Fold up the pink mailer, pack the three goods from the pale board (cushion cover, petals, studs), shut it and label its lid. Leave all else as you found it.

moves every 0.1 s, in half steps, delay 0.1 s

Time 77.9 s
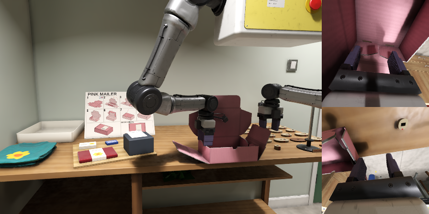C508 R625559478500600500599500513053e675515414 L548571471499600502513502401071e482515423

R418490485
R443502487
R457514490
R459522491
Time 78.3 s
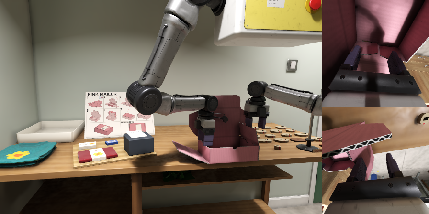C508 R606556476500600500599500513053e662520416 L548571471499600502513502401071e482515423

R462534491
R467542491
R477550492
R487554493
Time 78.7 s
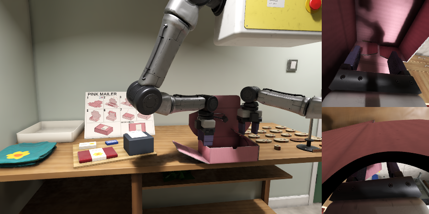C508 R598563475500600500599500513053e656521416 L548571471499600502513502401071e482515423

R497550494
R503544497499500499495
R506542497
R506540497500500500485
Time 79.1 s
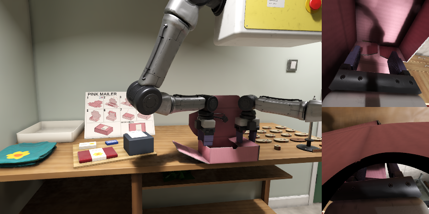C508 R597573475500600500599500513053e654522416 L548571471499600502513502401071e482515423

R506540497
R507540496500500500474
R507538496
R510532496499500499476
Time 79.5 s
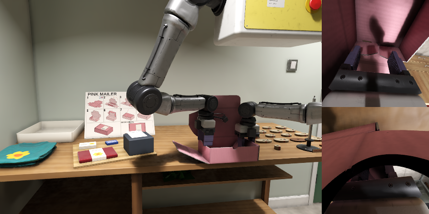C508 R597580475500600500599500513038e654522416 L548571471499600502513502401071e482515423

R506524494
R507522496500500500490
R507522496500500497490
R507522496500500497490
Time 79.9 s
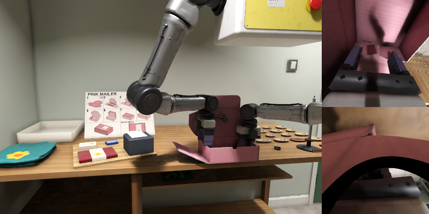C508 R599582475498600500599502513022e655521416 L548571471499600502513502401071e482514423

R510518496500500497490
R513514495
R514508497
R514502497
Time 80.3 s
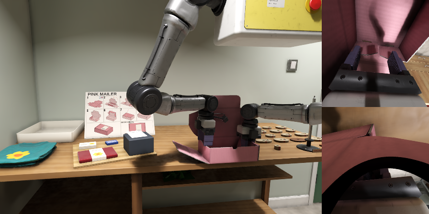C508 R599582475497600500599503513021e656521416 L548571471499600502513502401071e482515423

R515496495
R514494497501500493490
R511494497501500493492
R508496497500500494494
